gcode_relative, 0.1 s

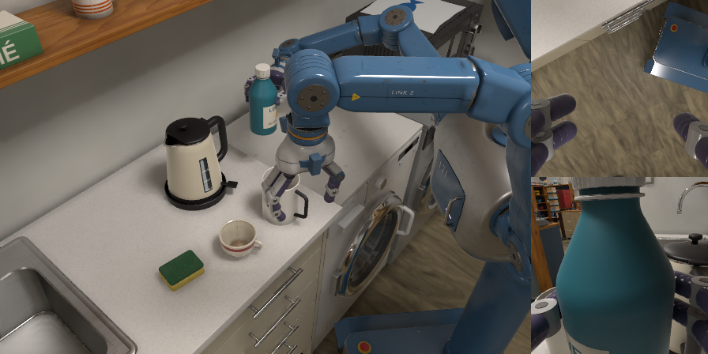R 562 -393 302, 45 89 -10, 89 -45 0, 71, tips 0 -45 145, 12 43 146, -12 42 147. L 534 178 454, 0 -4 -100, -96 -26 1, 76, tips 0 51 146, 12 -42 147, -12 -42 147. Camera 633 733 1015, -5 -74 -67, -100 7 -1

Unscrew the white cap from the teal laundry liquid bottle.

T1 G91 G1 X-6.1 Y25.6 Z8.3 A-0.1 B0.0 C2.3 S56.0
T2 G91 G1 X-0.8 Y-4.8 Z3.8 A-0.4 B-0.3 C-9.8 S63.9
T2 M100 (thumb) 0.0 -2.4 0.0
T2 M100 (index) 0.0 3.1 0.0
T2 M100 (middle) 0.0 3.1 0.0
